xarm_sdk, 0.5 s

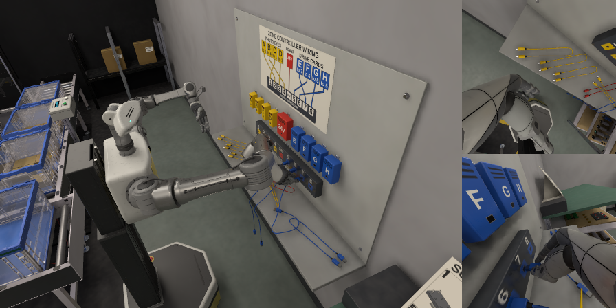R 715 -194 940, 77 -8 -63, -13 -99 -4, 0, tips 17 41 135, 17 66 137, 7 48 68, -11 46 60. L 463 408 990, -24 -89 -38, -37 -28 89, 104, tips 9 10 133, 25 -112 135, 6 -113 135, -11 -113 131. Base. Camera 160 -1030 1856, 24 76 -60, 93 -37 -10
right.set_servo_cartesian([715.4, -194.5, 940.4, -176.7, -50.8, -10.3])
right.set_gripper_position(0)
right.move_thumb(17.0, 41.2, 134.6)
right.move_index(17.5, 66.2, 136.7)
right.move_middle(7.4, 48.4, 67.8)
right.move_ring(-10.9, 46.4, 59.8)
left.set_servo_cartesian([463.0, 407.9, 989.9, 113.2, -15.5, -21.3])
left.set_gripper_position(850)
left.move_thumb(8.8, 10.0, 133.1)
left.move_index(24.9, -112.4, 134.9)
left.move_middle(6.5, -112.6, 135.3)
left.move_ring(-11.4, -113.2, 131.3)
base.move(0.0, 0.0, 0.0)

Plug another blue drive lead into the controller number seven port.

right.set_servo_cartesian([713.2, -192.7, 938.7, -169.4, -51.2, -20.8])
right.move_thumb(22.9, 65.2, 124.6)
right.move_index(20.9, 41.4, 127.5)
right.move_middle(7.4, 48.4, 68.0)
right.move_ring(-10.9, 47.0, 58.9)
left.set_servo_cartesian([462.9, 408.0, 989.9, 113.2, -15.5, -21.3])
left.move_index(24.9, -112.5, 134.8)
base.move(0.1, 0.0, 0.0)
